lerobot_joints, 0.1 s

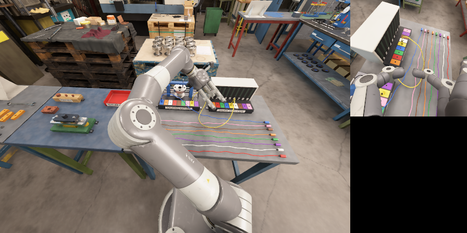R joints -76 51 -85 94 -14 81 136, 599 35 219, 14 -68 -72, -96 -28 8, 15, tips 0 -20 158, 30 125 157, 0 18 160, -30 122 159. Torso joints 672. Base. Camera 16 167 676, 63 9 -77, 14 -99 0
{"j1.pos": -76.3, "j2.pos": 51.4, "j3.pos": -85.2, "j4.pos": 94.0, "j5.pos": -13.9, "j6.pos": 80.5, "j7.pos": 136.1, "grip.pos": 10, "thumb_x.pos": 0.0, "thumb_y.pos": -20.4, "thumb_z.pos": 158.0, "index_x.pos": 30.3, "index_y.pos": 124.6, "index_z.pos": 156.8, "middle_x.pos": 0.0, "middle_y.pos": 18.4, "middle_z.pos": 159.8, "ring_x.pos": -30.3, "ring_y.pos": 122.2, "ring_z.pos": 159.3, "t1.pos": 672.0, "forward.pos": 0.0, "left.pos": 0.0, "turn_left.pos": 0.0}

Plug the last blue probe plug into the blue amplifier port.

{"j1.pos": -71.7, "j2.pos": 49.4, "j3.pos": -85.0, "j4.pos": 96.4, "j5.pos": -13.9, "j6.pos": 76.9, "j7.pos": 134.8, "grip.pos": 10, "thumb_x.pos": 0.0, "thumb_y.pos": -20.6, "thumb_z.pos": 158.3, "index_x.pos": 30.3, "index_y.pos": 124.3, "index_z.pos": 157.2, "middle_x.pos": 0.0, "middle_y.pos": 18.5, "middle_z.pos": 159.8, "ring_x.pos": -30.3, "ring_y.pos": 125.0, "ring_z.pos": 156.5, "t1.pos": 671.9, "forward.pos": 0.1, "left.pos": 0.0, "turn_left.pos": 0.0}
